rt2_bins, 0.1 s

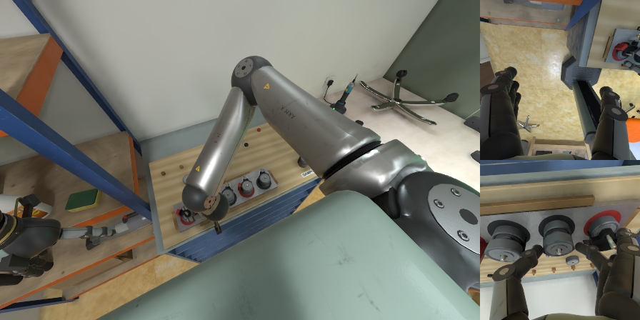R 384 -15 925, 44 8 -90, -4 100 7, 51, tips 0 -37 145, 23 89 139, 0 32 147, -23 89 139. L 347 314 1105, 0 0 -100, 0 -100 0, 126, tips 0 76 145, 23 -74 147, 0 -74 147, -23 -74 147. Base. Camera 120 -29 1551, 52 -25 -81, -43 -90 0

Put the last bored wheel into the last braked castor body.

0 131 129 136 128 128 128 119 128 128 128 128 130 126 128 128 128 128 130 127 128 128 128 128 128 128 0 128 128 128 128 128 128 128 128 128 128 128 128 128 128 128
